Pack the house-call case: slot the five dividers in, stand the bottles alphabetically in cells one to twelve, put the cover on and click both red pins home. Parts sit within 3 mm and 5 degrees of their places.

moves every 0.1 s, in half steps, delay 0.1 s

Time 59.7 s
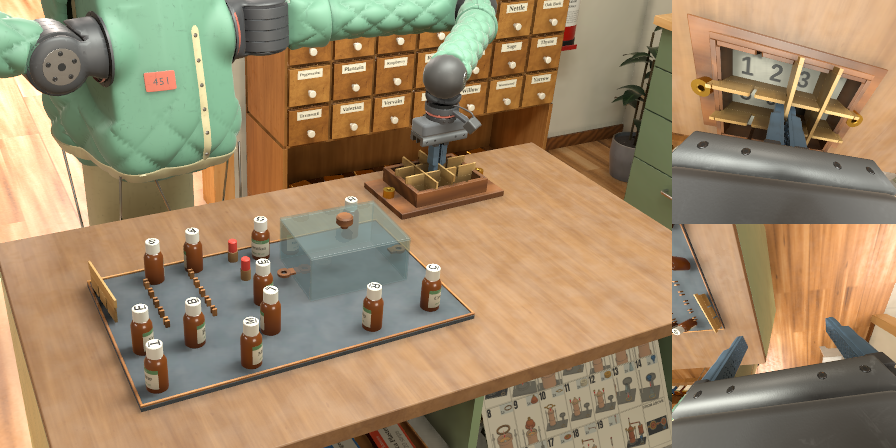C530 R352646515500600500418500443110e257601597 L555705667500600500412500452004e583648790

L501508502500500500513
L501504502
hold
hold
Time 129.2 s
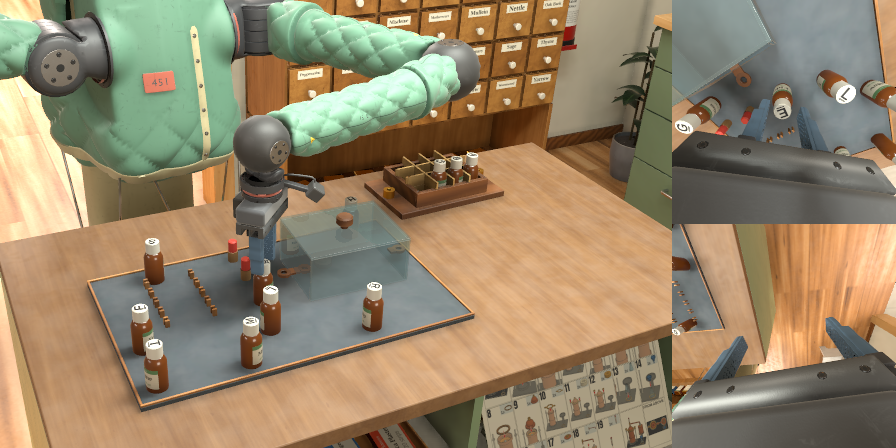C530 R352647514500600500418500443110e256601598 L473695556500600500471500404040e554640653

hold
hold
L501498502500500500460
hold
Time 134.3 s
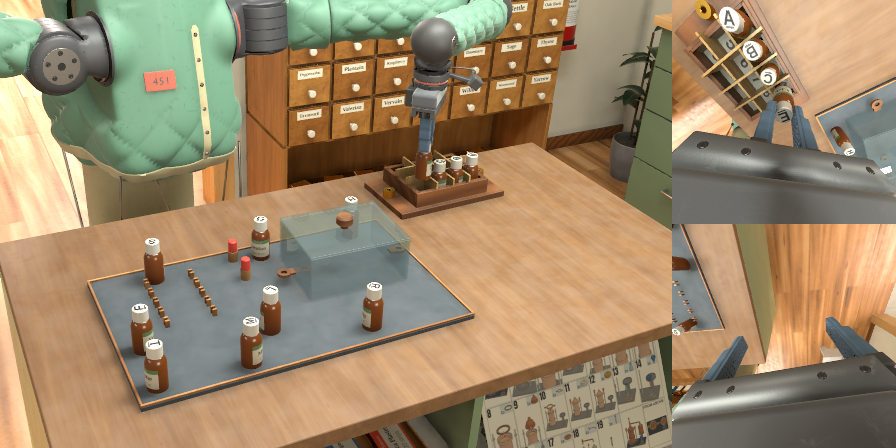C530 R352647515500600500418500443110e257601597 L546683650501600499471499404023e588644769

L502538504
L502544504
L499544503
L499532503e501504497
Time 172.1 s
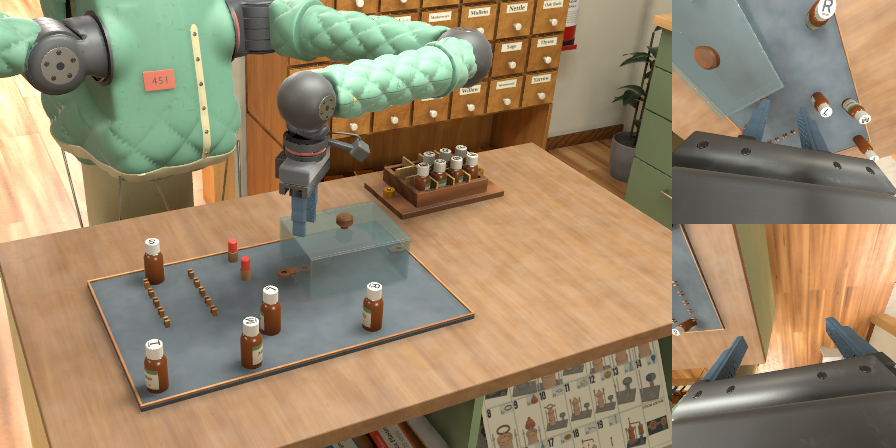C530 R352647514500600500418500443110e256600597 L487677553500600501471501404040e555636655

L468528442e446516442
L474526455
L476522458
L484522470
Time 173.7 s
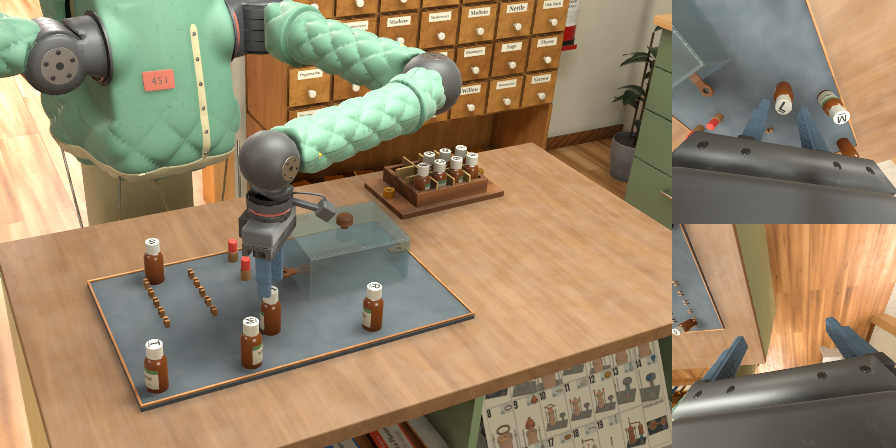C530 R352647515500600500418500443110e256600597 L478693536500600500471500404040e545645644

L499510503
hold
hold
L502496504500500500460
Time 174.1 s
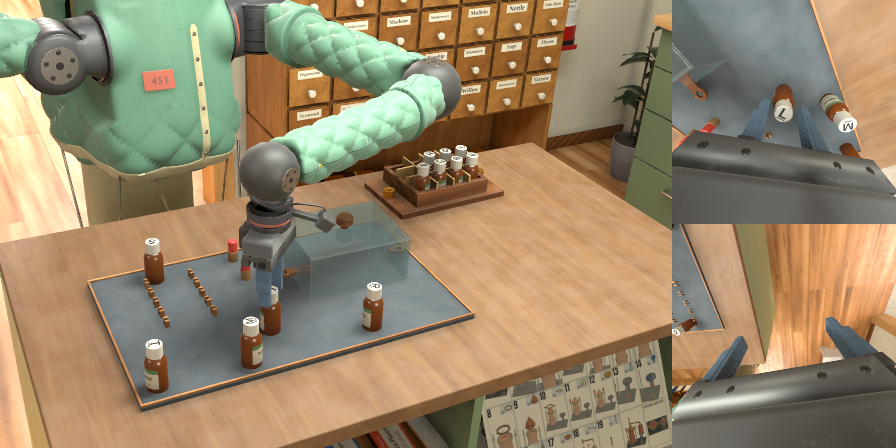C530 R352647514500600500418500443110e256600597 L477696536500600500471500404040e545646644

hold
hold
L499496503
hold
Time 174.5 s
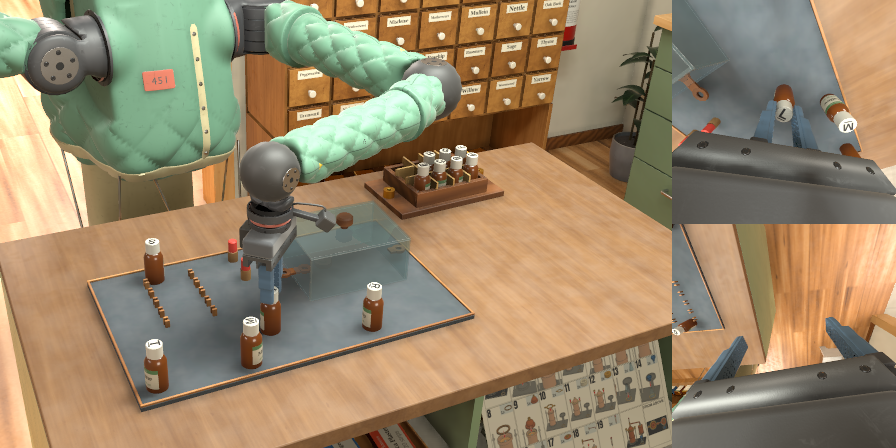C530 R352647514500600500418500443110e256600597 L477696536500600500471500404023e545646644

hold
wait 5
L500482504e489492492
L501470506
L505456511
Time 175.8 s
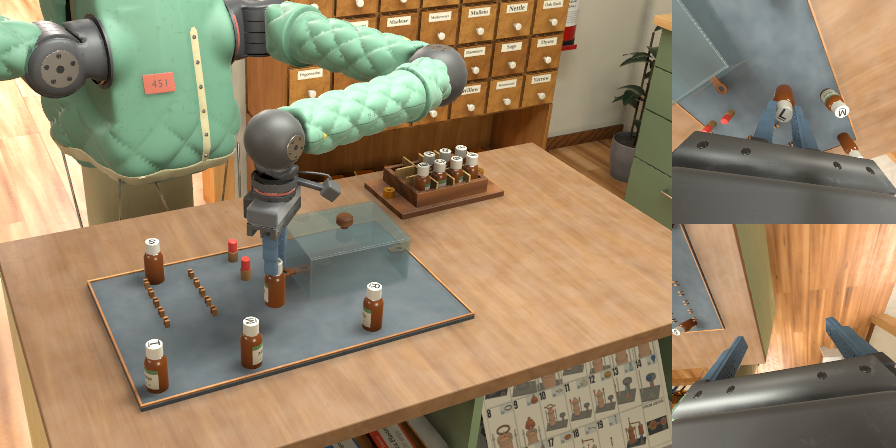C530 R352647515500600500418500443110e256601598 L480682542501600500471500404023e549639648

L527426556e528466531
L535428568e535470541
L540442579e542484551
L544450588e545486558
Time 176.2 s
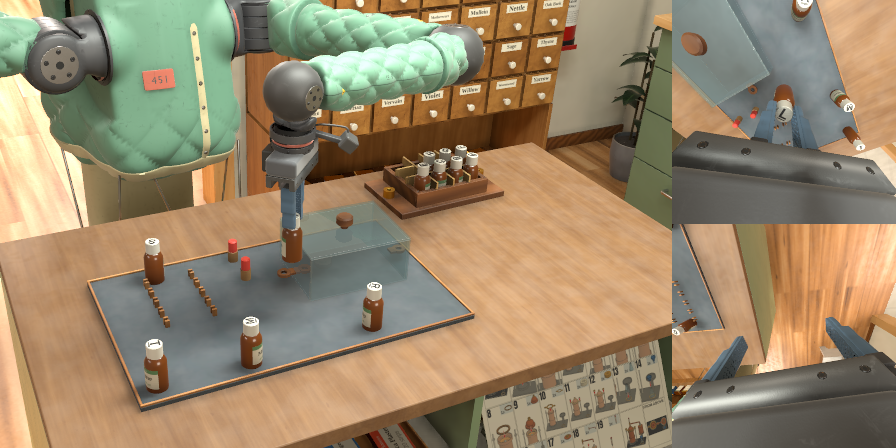C530 R352647515500600500418500443110e256600597 L486669553501600499471499404023e555632656

L549460594e550490567
L551472598e553502574
L550480600e549504574
L551486602e551508584
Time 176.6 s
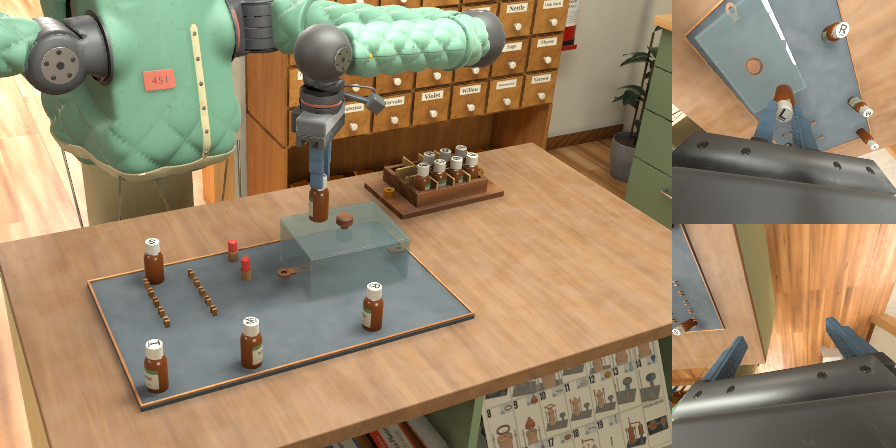C530 R352646515500600500418500443110e256600597 L498661576500600499471499404023e570629677

L554490603e548512588
L554492603e546512591
L553496601e538510588
L553498601e537510596
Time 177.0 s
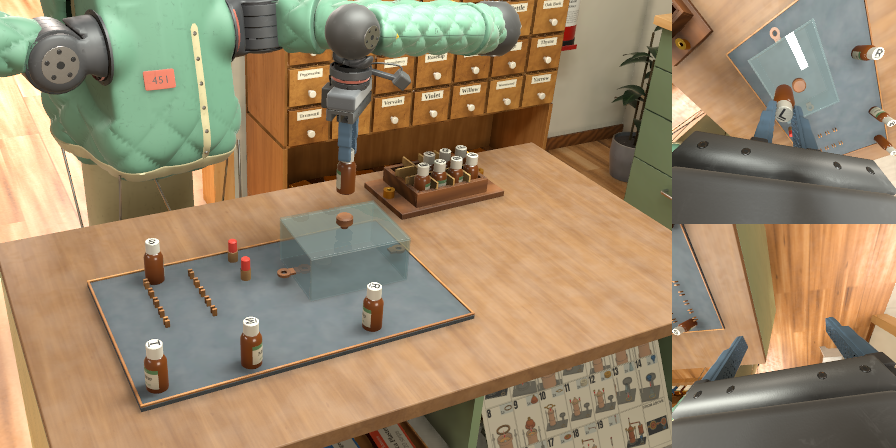C530 R352646515500600500418500443110e256601597 L509660597501600499471499404023e581631698

L552498604
L552498604500500500500
L553500601
L553498601
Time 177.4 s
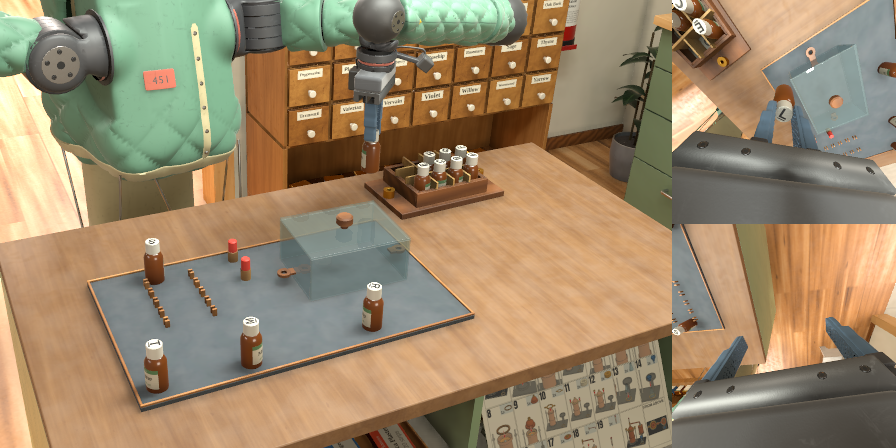C530 R352646515500600500418500443110e256601597 L520660619501600499471499404023e588634722

L553500601e515512610
L553504601e510514613
L552510599e504514615
L544524588e500522602
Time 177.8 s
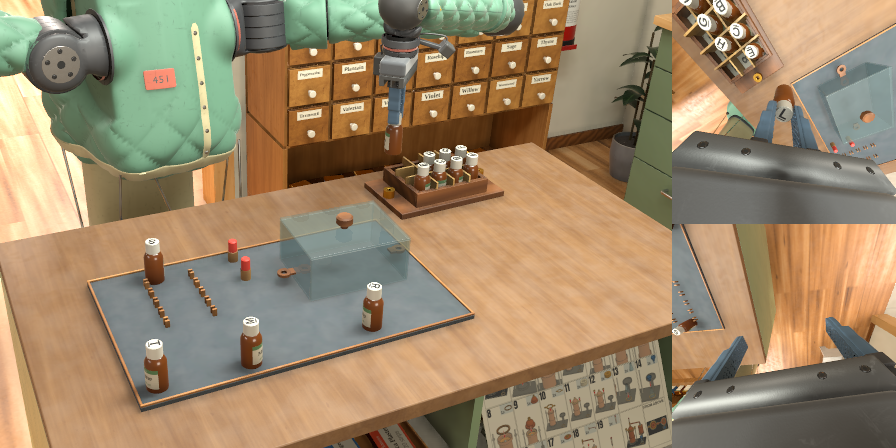C530 R352647515500600500418500443110e256601597 L531662640500600499471499404023e590636748

L540536579
L534540566
L528538555
L523536544
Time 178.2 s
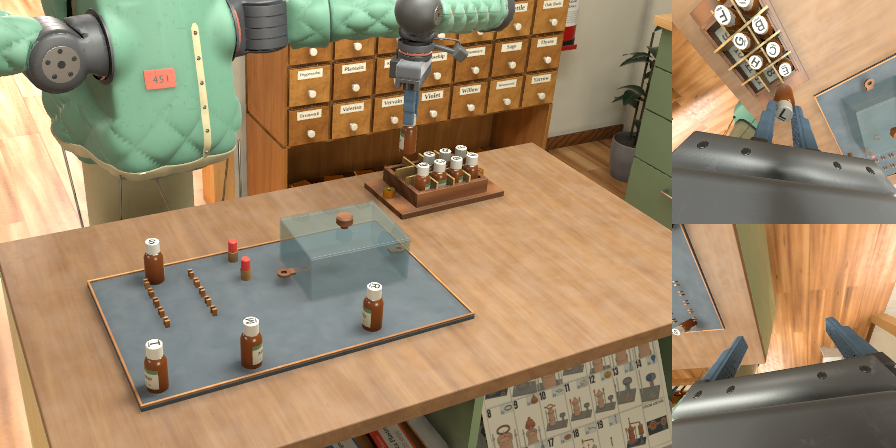C530 R352647515500600500418500443110e256601597 L538669653500600499471499404023e589640764

L517538536
L510540522
L503534507
L501524502
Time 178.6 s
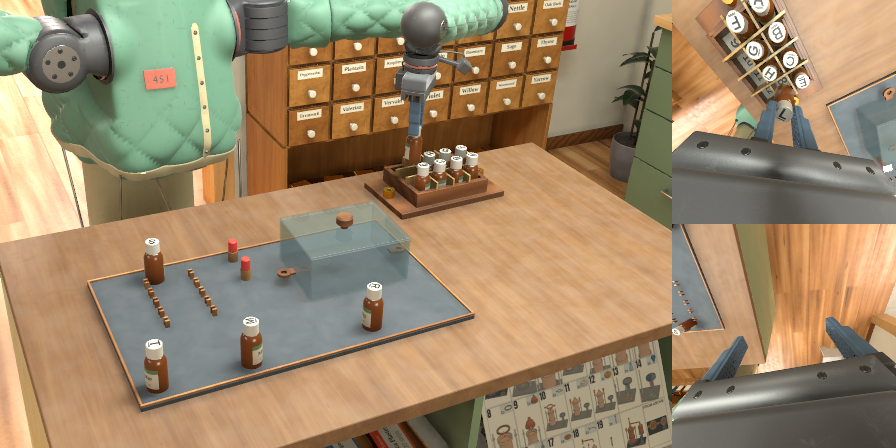C530 R352646515500600500418500443110e256600597 L541679659500600500471500404023e587645775

L501512502
hold
hold
hold
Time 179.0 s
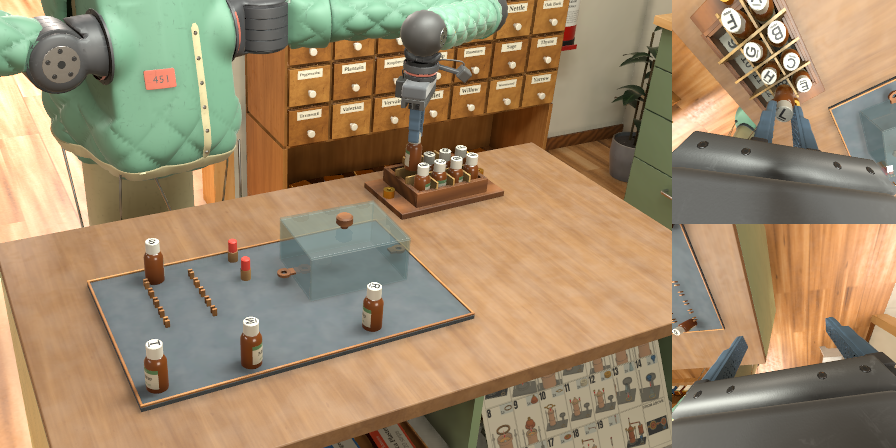C530 R352647515500600500418500443110e256600597 L541680659500600500471500404023e587646775

hold
hold
L499498503
hold
L499500503
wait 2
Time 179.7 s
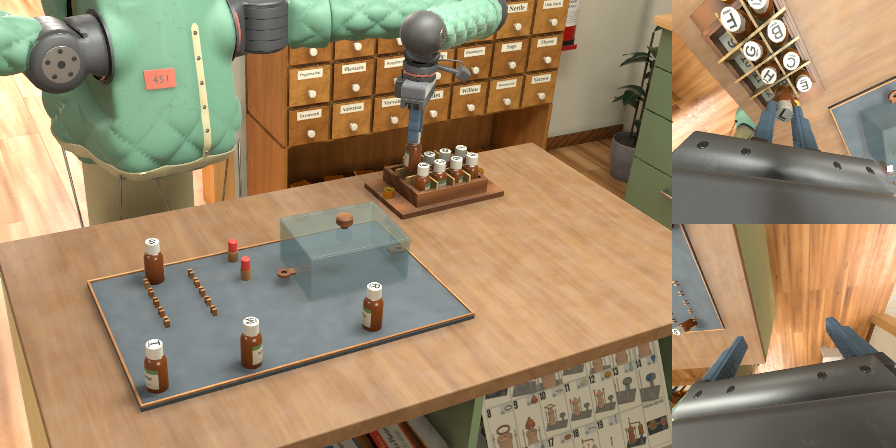C530 R352647515500600500418500443110e256600597 L541681659500600500471500404023e587646775

hold
L500504504
L501512506
L501526506
L502536504
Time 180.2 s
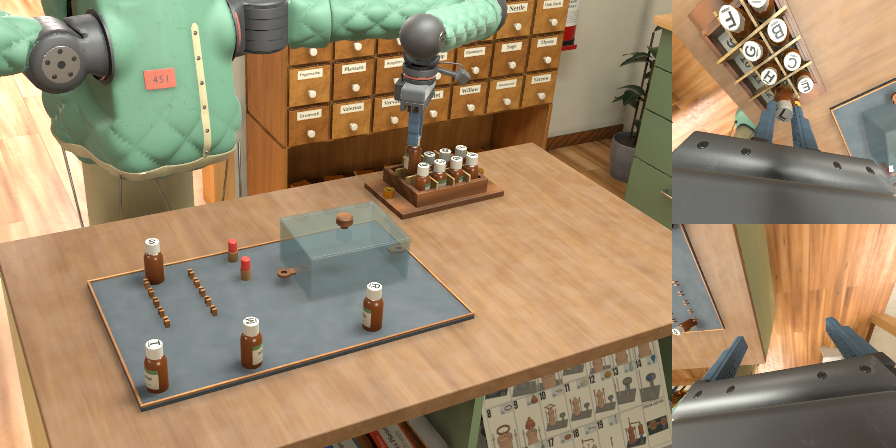C530 R352647515500600500418500443110e256600597 L541684660501600499471500404023e587647776

L501544502e499510498
L501544502e501508497
L499534503
L499520503500500500510
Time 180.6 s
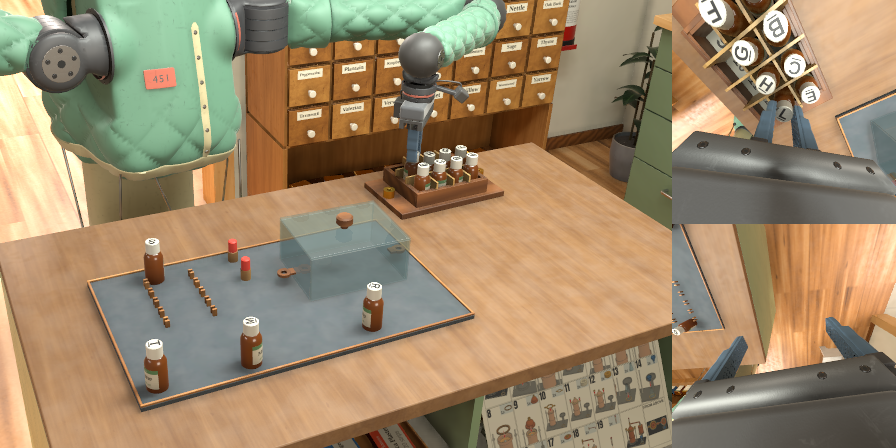C530 R352647515500600500418500443110e256600597 L541693659500600500471500404023e587648777

L501506502500500500509
L501500502
hold
hold
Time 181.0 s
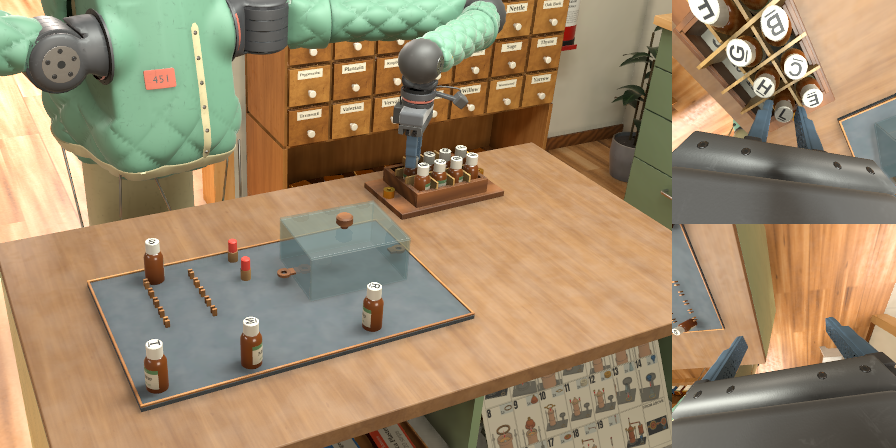C530 R352647515500600500418500443110e256600597 L541694659500600500471500404032e587649777

hold
hold
hold
L502498504
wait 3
L501486502
L498474501
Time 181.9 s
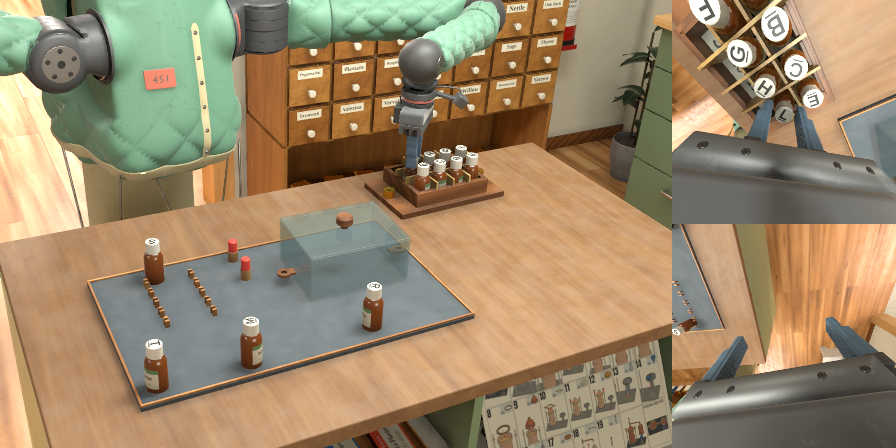C530 R352647515500600500418500443110e256600597 L542694659500600500471500404032e587649777

L495464494
L490462483500500500509
L485468468
L479474457
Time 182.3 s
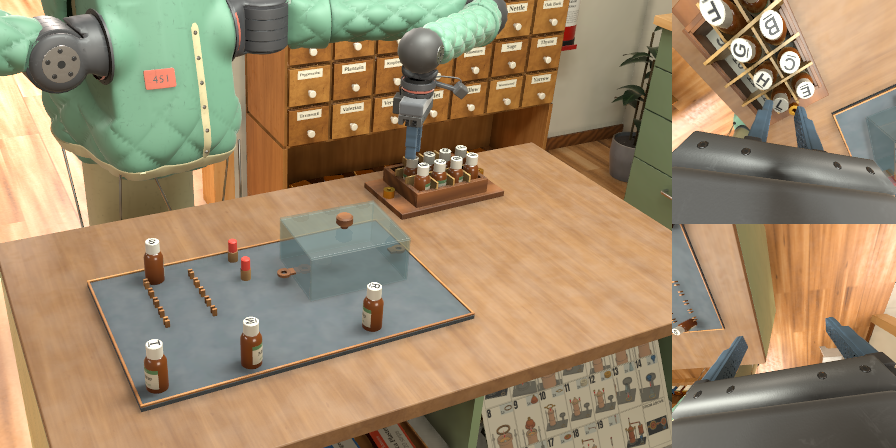C530 R352646515500600500418500443110e256600597 L540687656501600500471500404041e588647770

L473468449e512486423
L469458439
L464466429
L457482414
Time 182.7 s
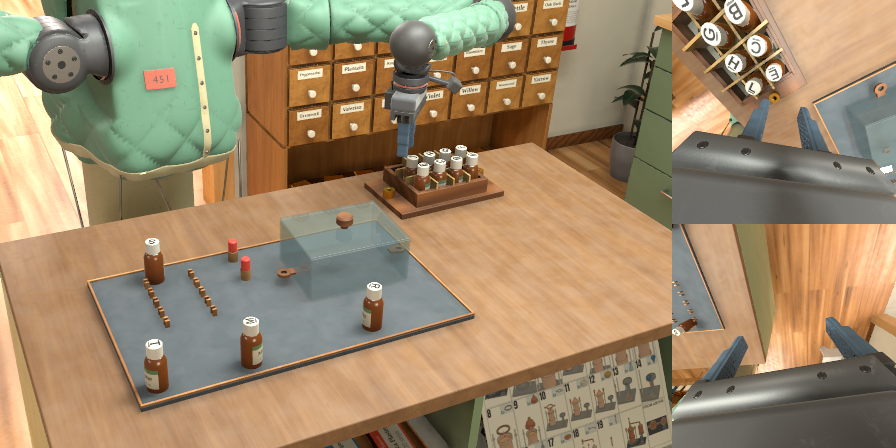C530 R352647514500600500418500443110e256600597 L534680644501600500472500404041e590644752

L453492407e500492378
L452496403
L455496406
L455496406
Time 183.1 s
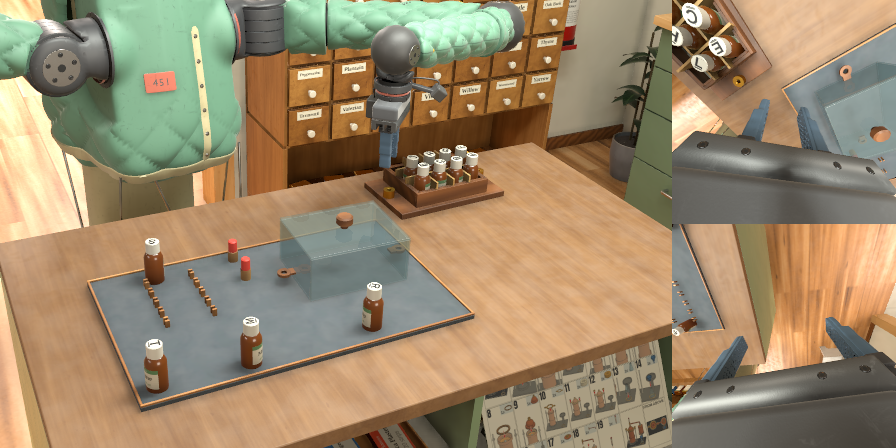C530 R352647514500600500418500443110e257601597 L524679623501600500471500404041e589642726

L454500409
L453498407e473496387
L453498405e466492388
L453496405
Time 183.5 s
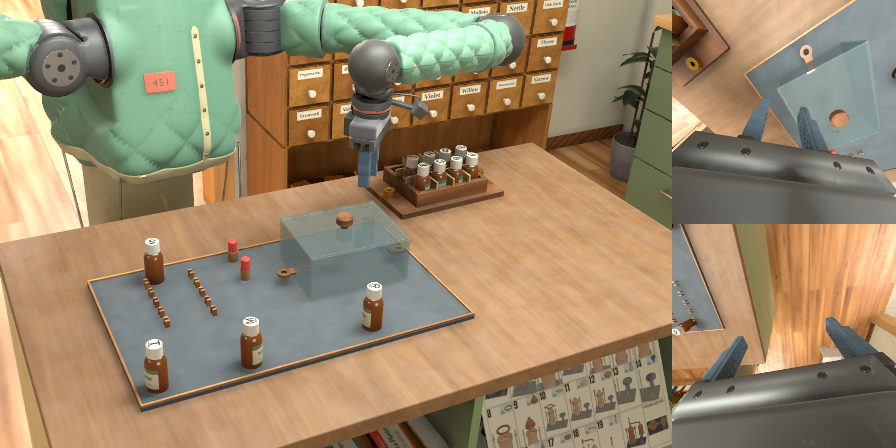C530 R352646514500600500418500443110e256600597 L514678602500600500471501404041e583640702

L453498407
L454496404
L455498406
L454498404e446498401
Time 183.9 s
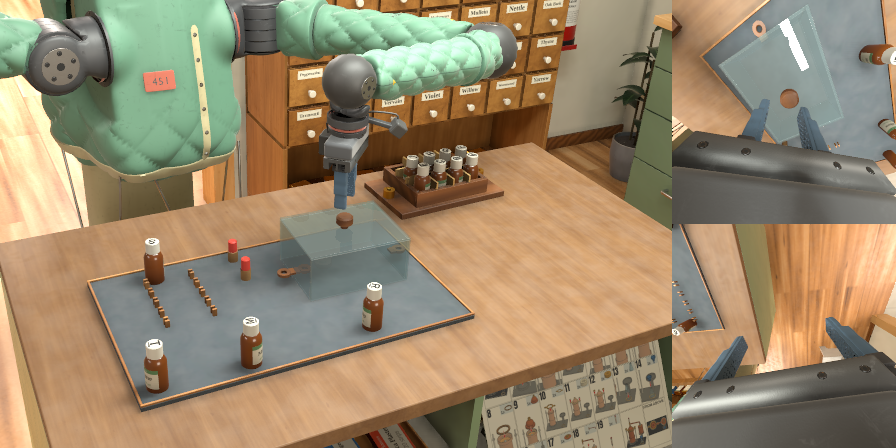C530 R352647514500600500418500443110e256601597 L503679580500600500471501404041e573641680

L453496405e441494404
L453496405e435494405
L453502405e432504408
L454496404e429504412
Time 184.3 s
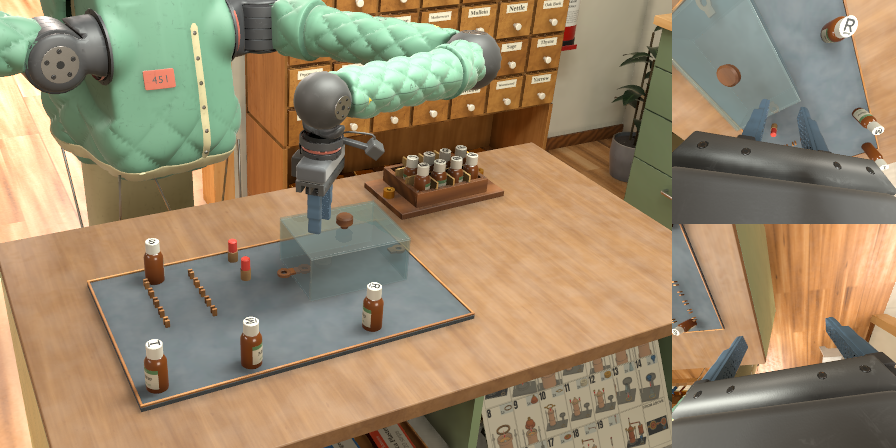C530 R352647515500600500418500443110e256601597 L494679562500600501471501404041e564639666

L454500404e421502409
L456504408e421506418
L454506404e415508419
L457512410e413508424
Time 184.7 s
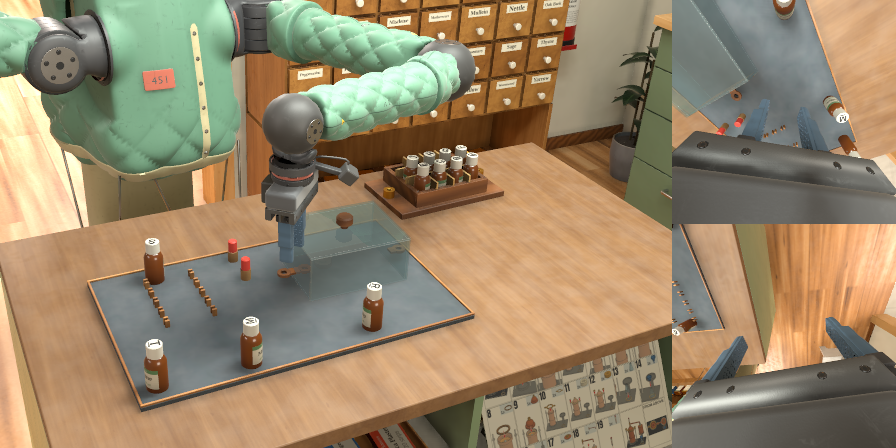C530 R352647514500600500418500443110e256600597 L483680538500600501471501404041e545639644

L463516422e417510433
L471518439e427514444
L476514449e435516451
L479512457e440512458
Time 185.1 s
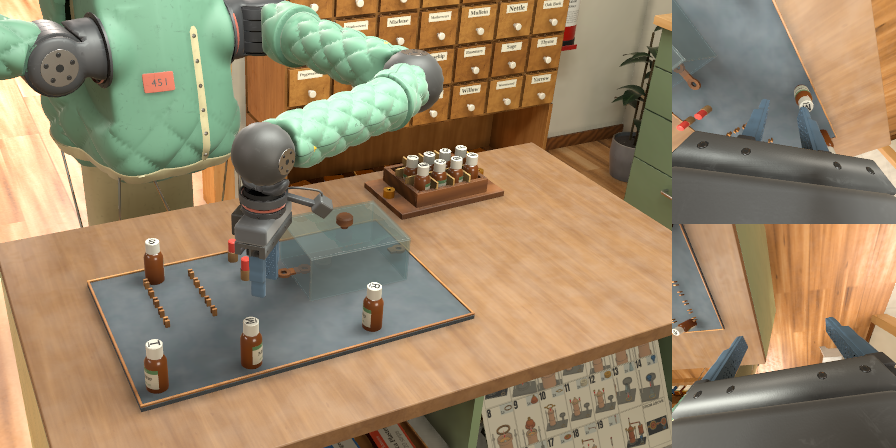C530 R352647514500600500418500443110e256601598 L476684523500600501471501404041e534639636

L485514468
L491516480
L495510489
L500504500
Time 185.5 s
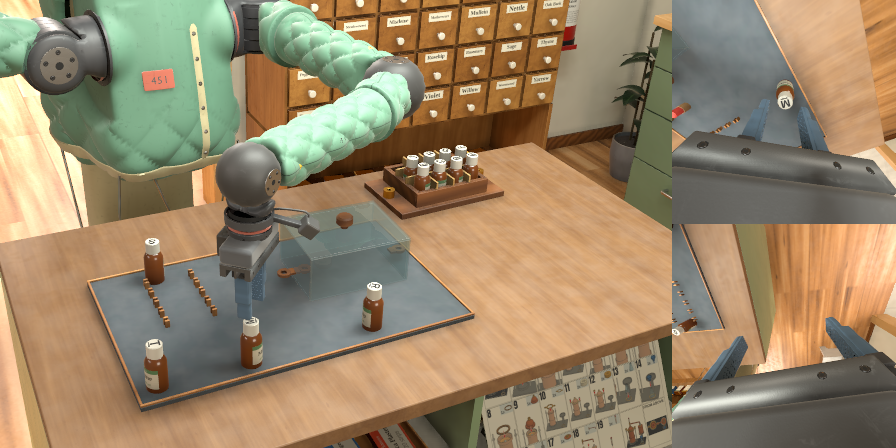C530 R352647515500600500418500443110e256600597 L472687515500600500471500404041e526641630

L502500504
hold
hold
hold
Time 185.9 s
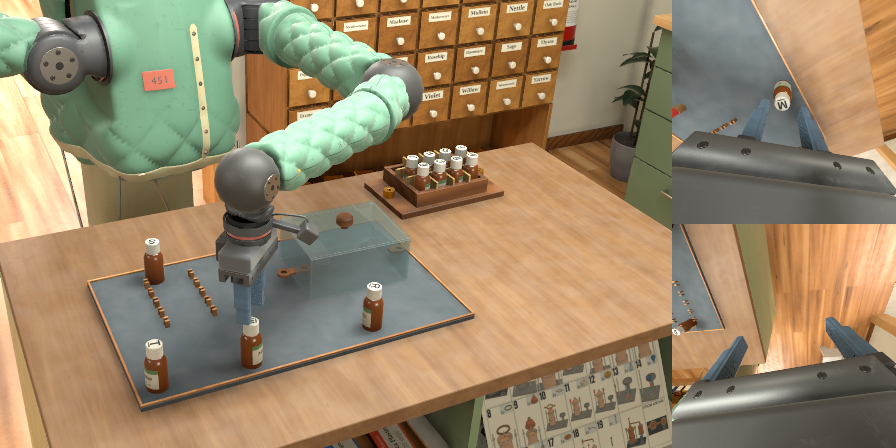C530 R352646515500600500418500443110e256600597 L472688515501600500471500404041e525642630

L500508504
L501518506
L503526505
L502526504
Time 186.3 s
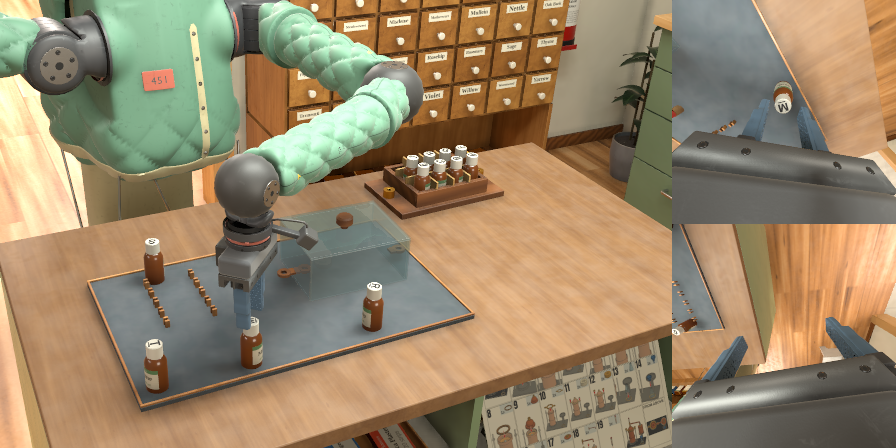C530 R352647514500600500418500443110e256600597 L472691515501600500471500404041e526643630

L502520504
L502510504
hold
hold
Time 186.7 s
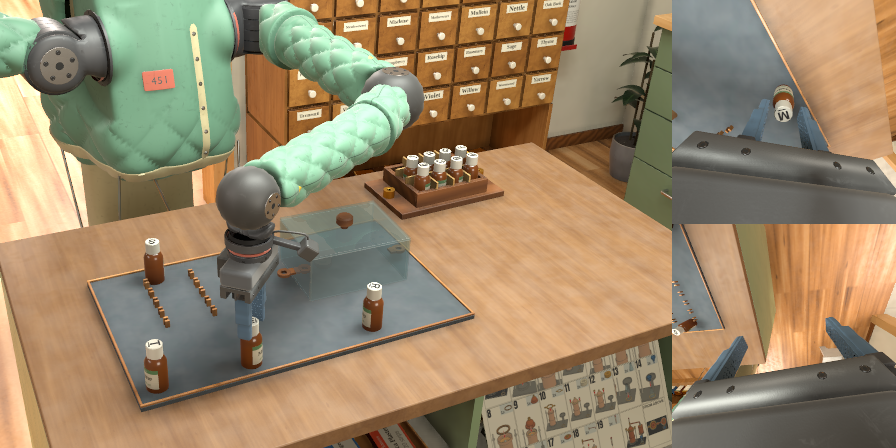C530 R352647514500600500418500443110e256600597 L472696515501600500471500404041e526646630

L499496503500500500460
hold
hold
hold
hold
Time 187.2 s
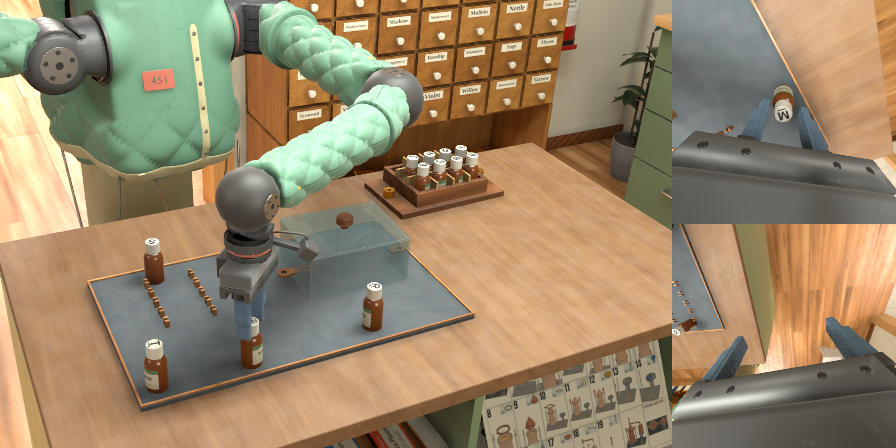C530 R352647514500600500418500443110e256600597 L472696515501600500471500404041e526646630

hold
hold
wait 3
L502486504
L503472505
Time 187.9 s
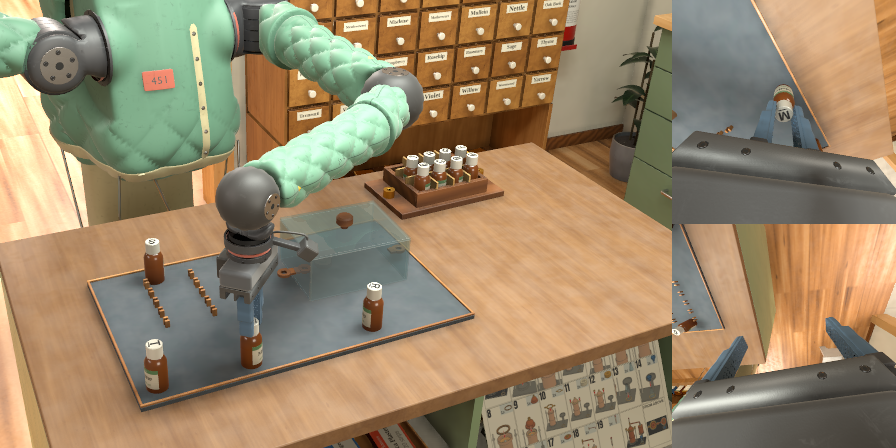C530 R352647514500600500418500443110e256600597 L472696515501600500471500404023e526646630

L506458513e496482500
L509448520e502476504
L515444531e511478508
L516444539e518486516
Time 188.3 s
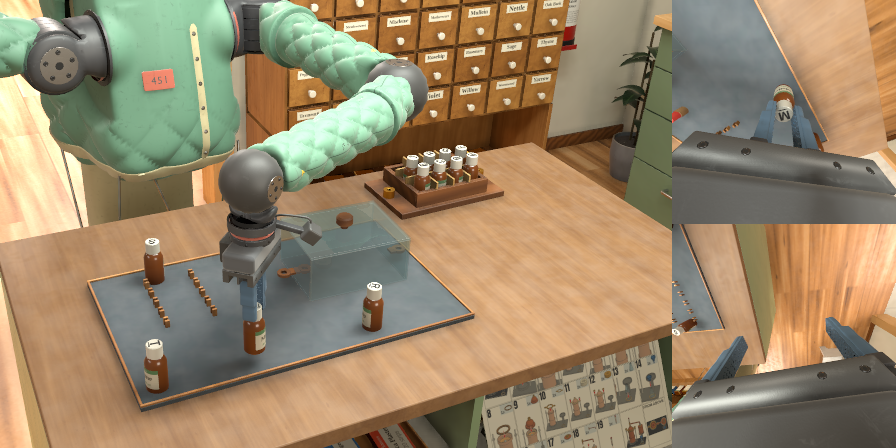C530 R352647515500600500418500443110e256600597 L473687518501600500471500404023e530640633

L525434548e529480524
L530428559e537476531
L538434570e545476538
L543440581e554482548
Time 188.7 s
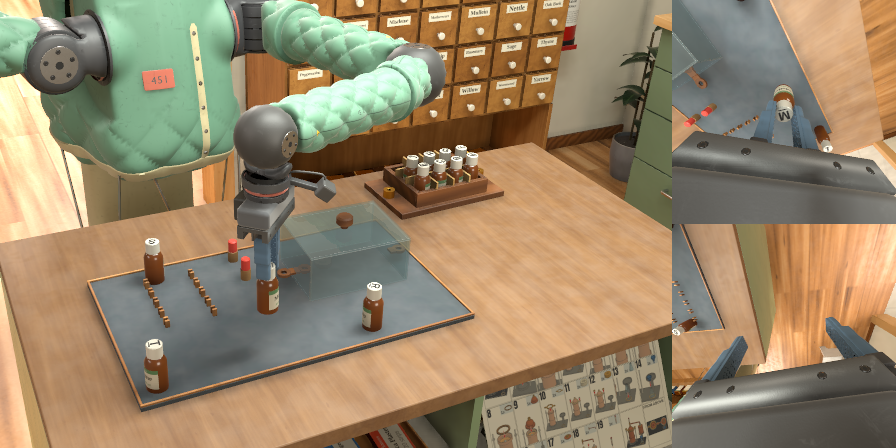C530 R352647515500600500418500443110e256600597 L479674528501600499471500404023e541634641

L548452590e560488556
L549466594e562498561
L553476597e563502567
L554482600e563506572
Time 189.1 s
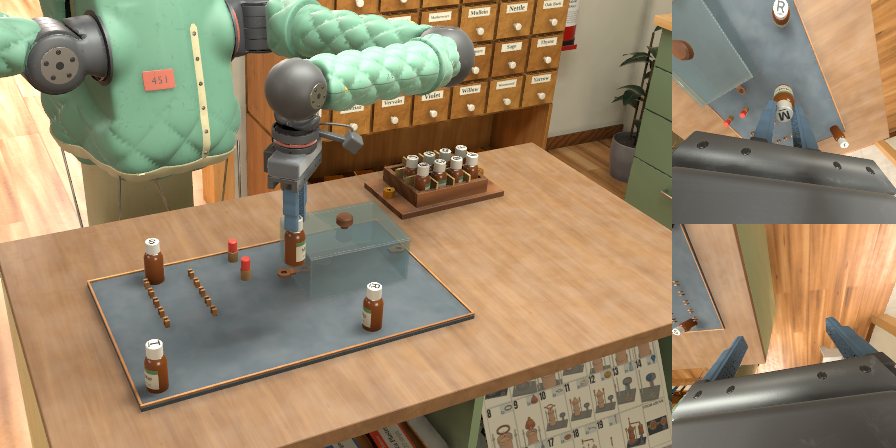C530 R352646515500600500418500443110e256600597 L489665547501600499471499404023e556631657

L554488600e559508574
L555488602e557506577
L554494603e553510579
L554496603e554516585
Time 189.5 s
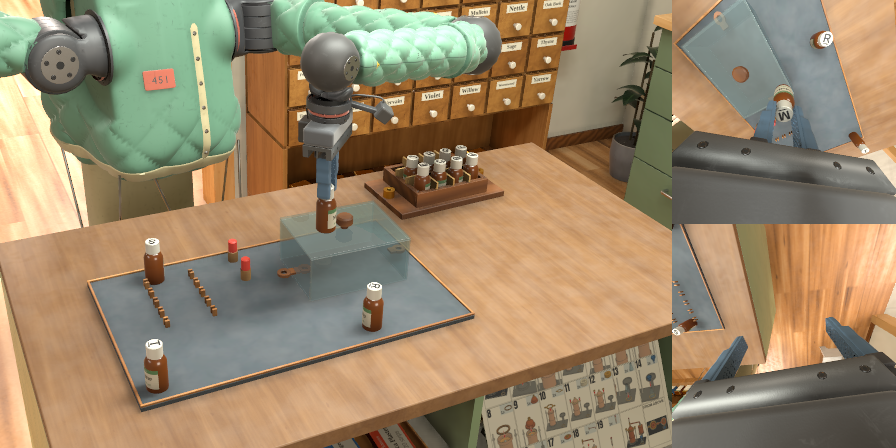C530 R352647515500600500418500443110e256601597 L501663569501600499471500404023e570632676

L554498600e546512582
L554498600e544512588
L554498600e541514591
L555496602e539516596
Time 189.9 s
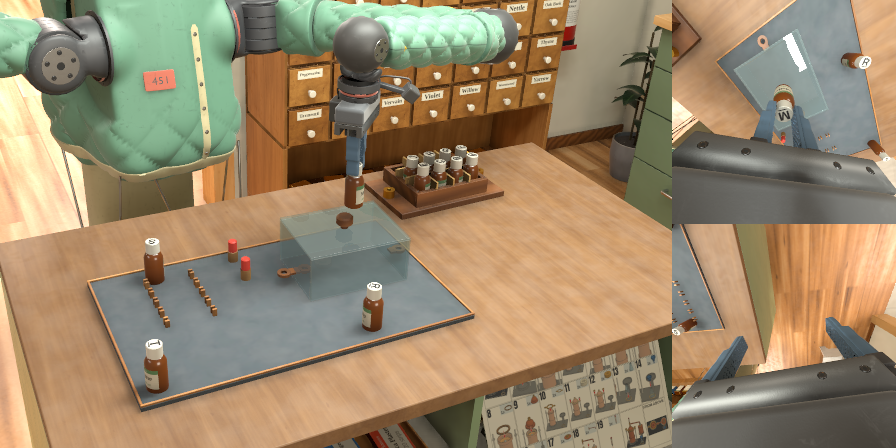C530 R352646515500600500418500443110e256600597 L513663590501600499471499404023e581634697

L556500604e534514599
L554498603e530514601
L553498601e525512603
L554498600500500500500e519510606
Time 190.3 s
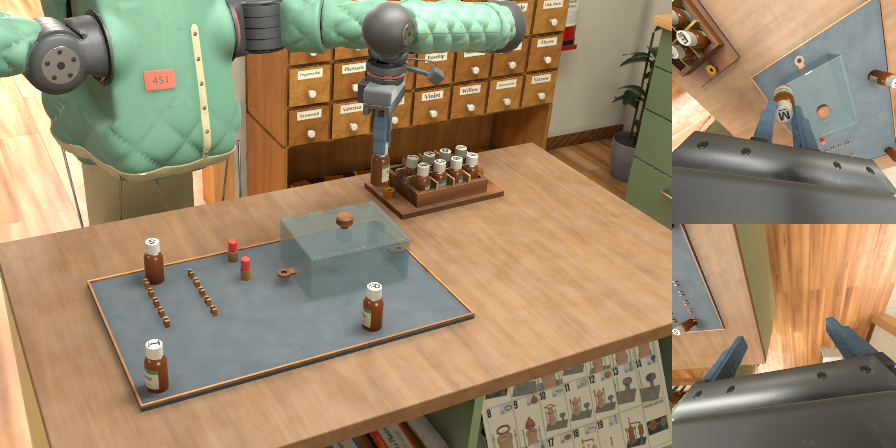C530 R352646515500600500418500443110e256601597 L524663612501600499471500404023e588636721

L554500600
L554494600
L554498600
L555498602
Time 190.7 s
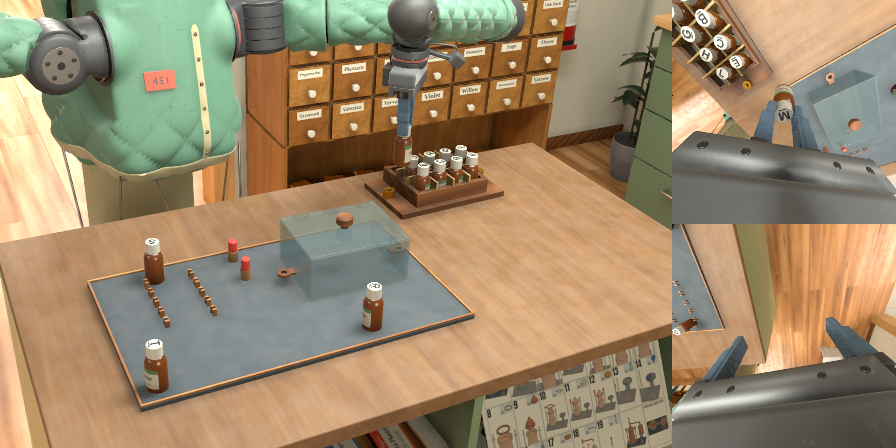C530 R352646515500600500418500443110e256601597 L536663633501600499471499404023e590639747

L554498600e493506612
L554500600
L554500603
L552504599
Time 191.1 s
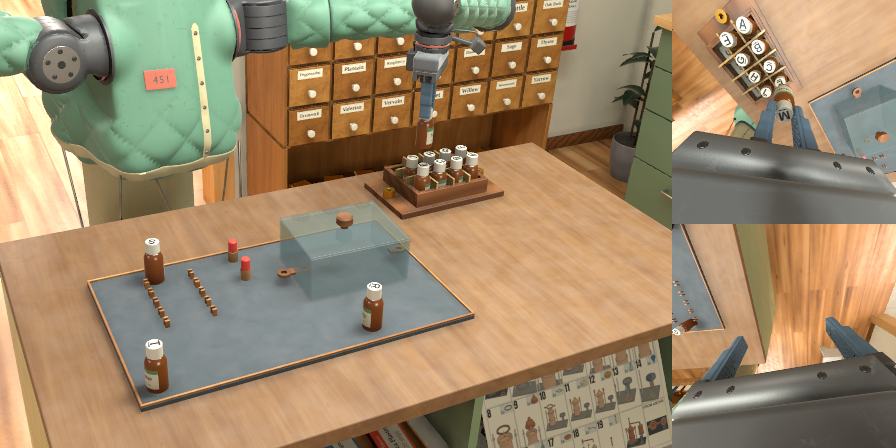C530 R352646515500600500418500443110e256601597 L546663652501600499471499404023e588640767

L548516592
L545528580
L535534565
L528532553
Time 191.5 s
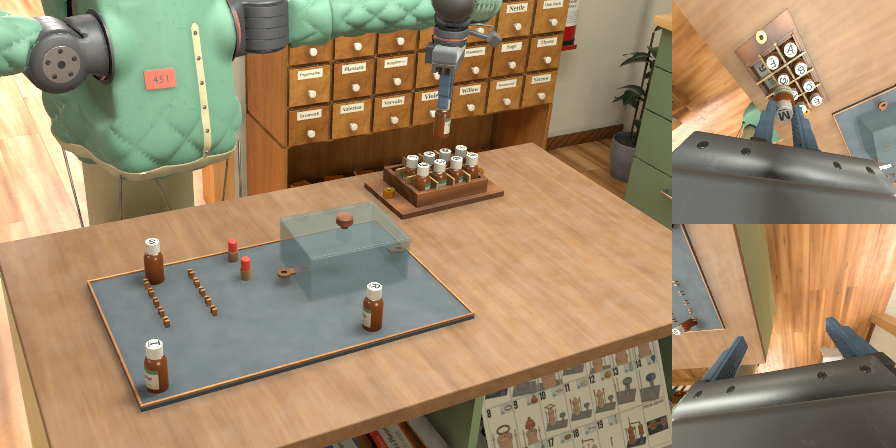C530 R352646515500600500418500443110e256600597 L558668673500600499471499404023e581645795

L524532546
L521530539
L511534523
L502536510
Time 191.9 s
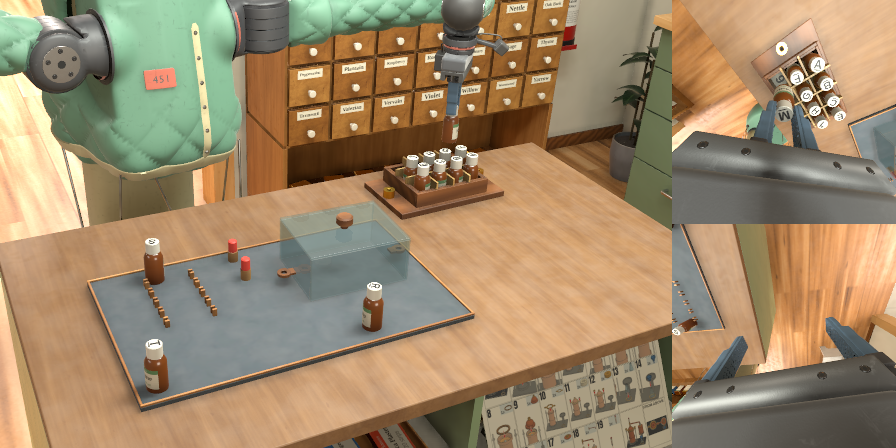C530 R352646515500600500418500443110e257600597 L563675682501600499471500404023e576646805

L499526503
L501514502
hold
hold
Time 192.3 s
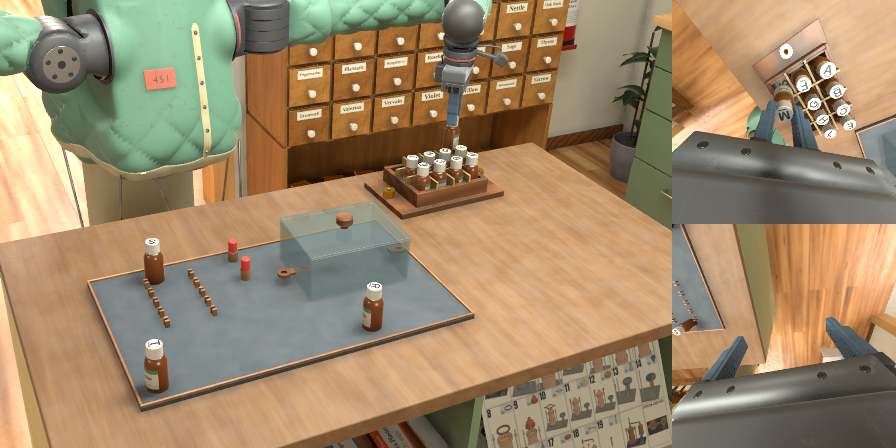C530 R353646515500600500418500443110e257600597 L563681682501600500471500404023e576647806

hold
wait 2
L498498501
hold
hold
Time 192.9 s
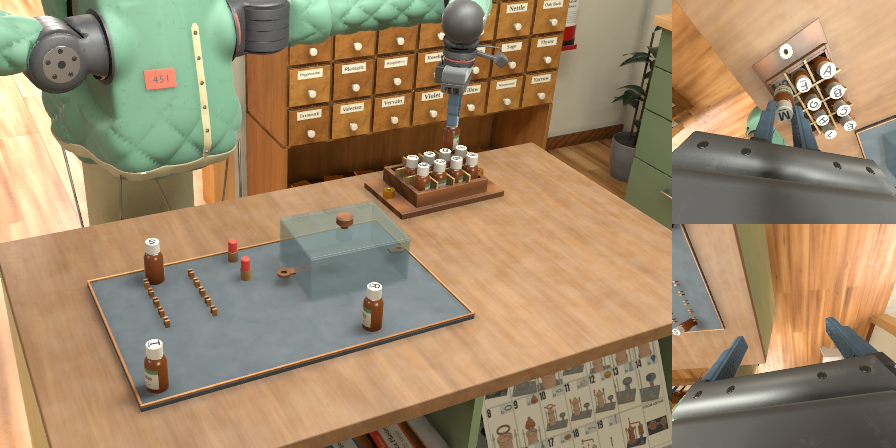C530 R353646515500600500418500443110e257600597 L563681682501600499471500404023e576647806

hold
L499504503
L500512504
L500526504
L502536504
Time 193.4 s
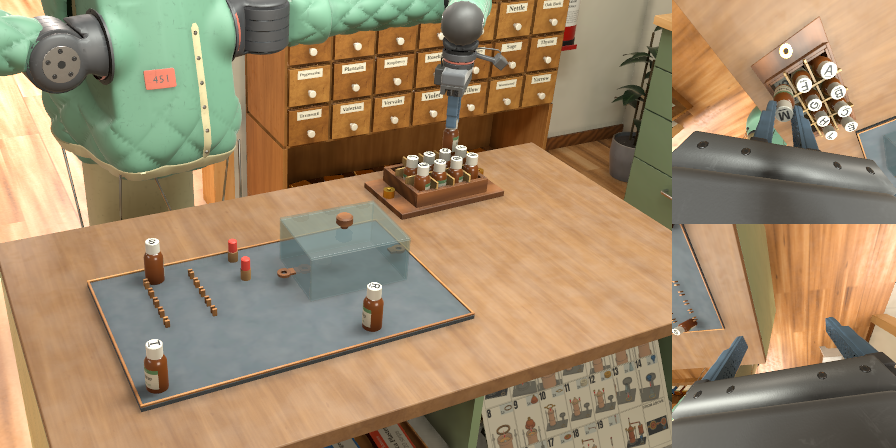C530 R352646515500600500418500443110e257600597 L563683682501600499471500404023e576647807

L501544502
L498544501
L498532501
L499518503500500500510
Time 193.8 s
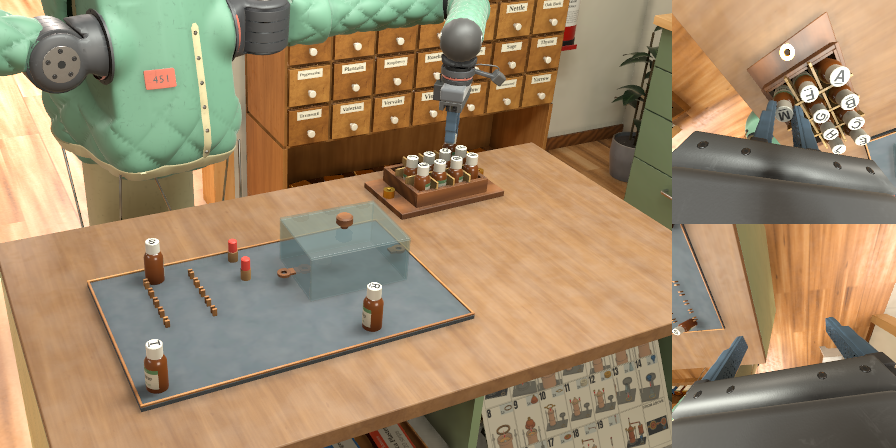C530 R352646515500600500418500443110e257600597 L563693682500600500471500404023e575648808

L501506502500500500508
hold
hold
hold
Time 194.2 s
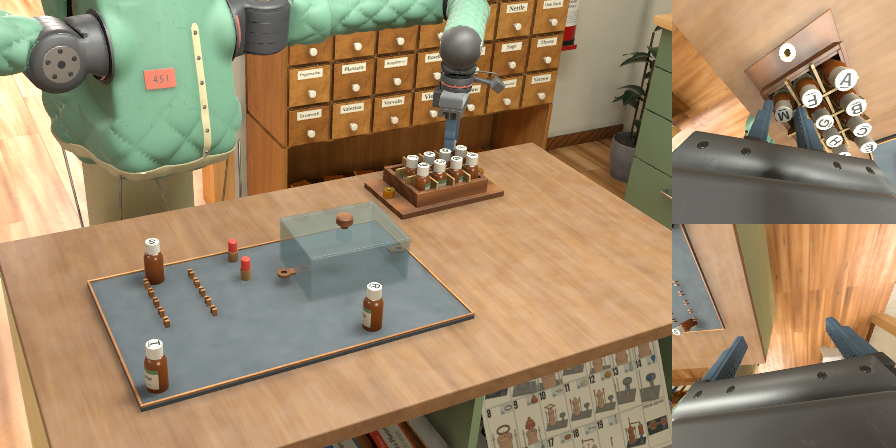C530 R352646515500600500418500443110e257600597 L563694682500600500471500404031e575648808

L499498503
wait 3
L499486503
L498474501
L497462495
